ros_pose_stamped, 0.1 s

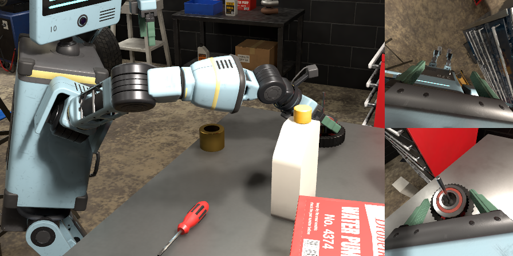R 630 -526 50, 77 13 -62, 17 -99 0, 97. L 297 -43 188, 0 0 -100, 0 -100 0, 110. Camera -9 -1593 590, 25 88 -41, 96 -29 -4
right_pose: {position: {x: 0.6296, y: -0.5258, z: 0.0501}, orientation: {x: -0.897, y: -0.077, z: -0.433, w: 0.037}}
right_gripper: {position: 0.0965}
left_pose: {position: {x: 0.2965, y: -0.0432, z: 0.1880}, orientation: {x: 1.000, y: 0.000, z: 0.000, w: 0.001}}
left_gripper: {position: 0.1100}

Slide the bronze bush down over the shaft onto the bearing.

right_pose: {position: {x: 0.6188, y: -0.5272, z: 0.0587}, orientation: {x: -0.897, y: -0.094, z: -0.429, w: 0.042}}
left_pose: {position: {x: 0.2962, y: -0.0432, z: 0.1882}, orientation: {x: 1.000, y: 0.000, z: 0.000, w: 0.001}}
